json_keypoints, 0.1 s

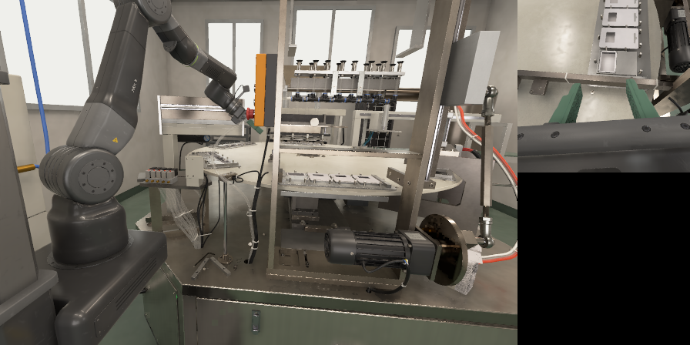R 576 -335 518, 13 -75 -64, -99 -17 0, 56. Camera -408 -424 574, 97 8 -23, 9 -100 3
{"arm": {"points": [560.3, -244.9, 595.2, 613.4, -328.9, 517.8, 538.0, -341.8, 517.9]}}

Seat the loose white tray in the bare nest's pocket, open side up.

{"arm": {"points": [558.1, -237.1, 601.4, 611.7, -320.7, 524.0, 536.4, -334.1, 524.1]}}
